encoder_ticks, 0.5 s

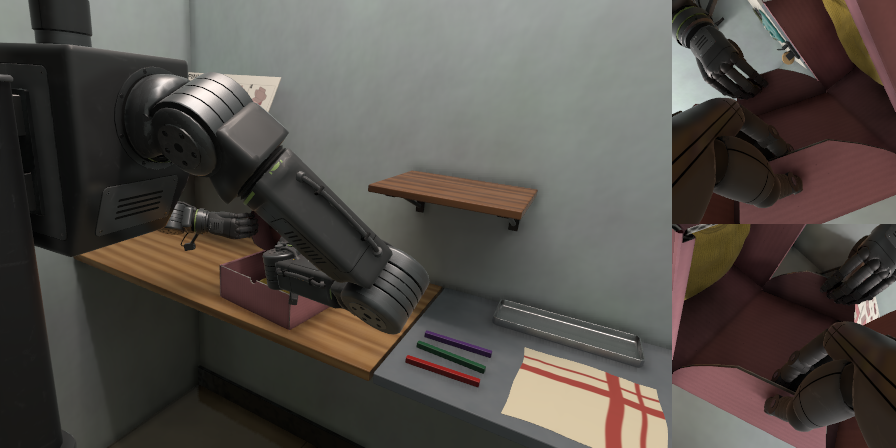R joints 26 47 -71 113 -55 -44 14, 513 -126 175, 95 -29 -8, 29 96 -1, 0, tips 13 33 104, 19 44 105, 4 44 105, -10 43 101, -23 42 92. L joints 33 43 -63 93 -8 16 -31, 554 67 176, 93 -36 -8, 37 93 1, 0, tips 11 -32 105, 18 -44 105, 3 -42 105, -10 -42 102, -22 -43 92. Torso joints 822. Base. Camera -332 -563 528, 87 39 -29, 42 -90 7
2347,2579,1238,3339,1418,1545,2207,0,13,33,104,19,44,105,4,44,105,-10,43,101,-23,42,92,2427,2539,1332,3106,1959,2234,1691,0,11,-32,105,18,-44,105,3,-42,105,-10,-42,102,-22,-43,92,822,0,0,2048

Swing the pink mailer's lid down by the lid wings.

2332,2572,1237,3327,1392,1547,2228,0,17,55,94,17,35,102,4,41,104,-10,41,101,-23,40,92,2405,2535,1341,3098,1959,2249,1679,0,18,-56,94,18,-38,102,4,-36,102,-10,-39,100,-24,-41,91,822,0,0,2048
